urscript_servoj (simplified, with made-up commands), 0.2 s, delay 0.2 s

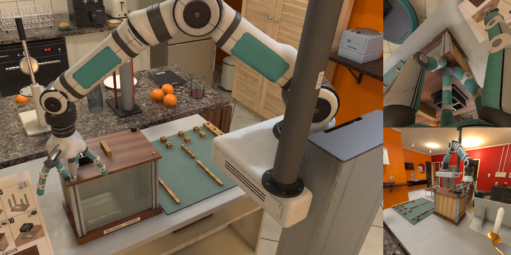R joints -57 48 82 0 49 59, 399 529 273, 1 0 -100, 100 -3 1, 17, tips 0 -16 145, 89 -29 145, 10 13 145, -10 14 145, -89 -29 145. Torso joints 984. Base. Camera -428 679 935, 70 -47 -53, -53 -84 5
servoj([-1.0005, 0.8460, 1.4257, -0.0028, 0.8620, 1.0332])
rq_move(228)
set_thumb([0.000, -0.016, 0.145])
set_index([0.089, -0.029, 0.145])
set_middle([0.010, 0.013, 0.145])
set_ring([-0.010, 0.014, 0.145])
set_little([-0.089, -0.029, 0.145])
set_torso([0.984])
set_base([0.000, 0.000, 0.0000])

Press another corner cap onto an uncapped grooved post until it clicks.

servoj([-0.9819, 0.7850, 1.4406, -0.0019, 0.9104, 1.0143])
rq_move(216)
set_thumb([0.000, -0.020, 0.145])
set_middle([0.012, 0.016, 0.145])
set_ring([-0.011, 0.017, 0.145])
set_little([-0.090, -0.029, 0.145])
set_base([0.000, 0.000, -0.0001])
